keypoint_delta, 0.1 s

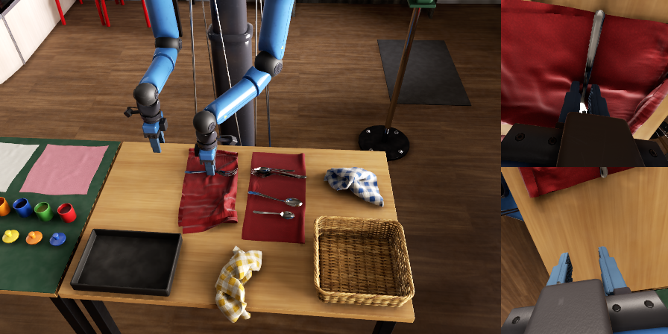R -369 1066 1161, 0 100 -1, -10 -1 -99, 41. L -181 1135 1094, -1 100 0, 8 0 100, 16. Base. Camera 1156, -2 72 70, 100 3 0

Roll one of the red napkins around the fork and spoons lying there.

R500500500 L500500500501500507499500493 B500500500
